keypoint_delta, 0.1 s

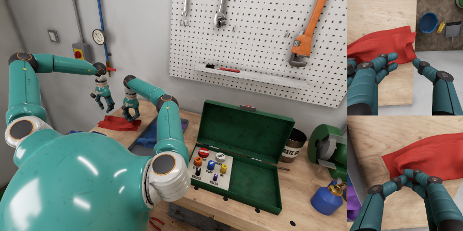R -214 615 877, -6 100 2, -95 -6 29, 0, tips 0 -2 142, 12 4 144, -12 2 144. L -368 569 908, -2 100 1, -90 -3 44, 30, tips 0 24 146, 12 -23 147, -12 -23 147. Base. Camera 665, 3 55 83, 100 -5 0

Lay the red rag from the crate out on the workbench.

R499492500500500500500500500t500511493i500488494m500490495 L500500500496501502504501498t500500500i500500500m500501500
